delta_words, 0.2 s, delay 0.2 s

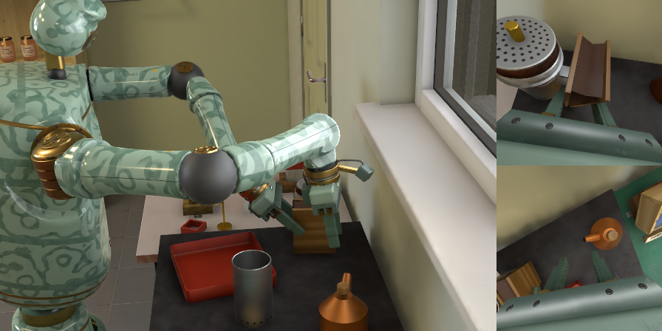R 134 728 1310, 17 99 -4, -19 -1 -98, 44. L 72 806 1506, 70 71 -5, -7 0 -100, 44. Base. Camera 885, -2 40 92, 100 5 0

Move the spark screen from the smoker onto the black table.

R left 7 up 23 away 98 ccw 2 close 5 L right 0 tipaway 0 close 10 B500500500
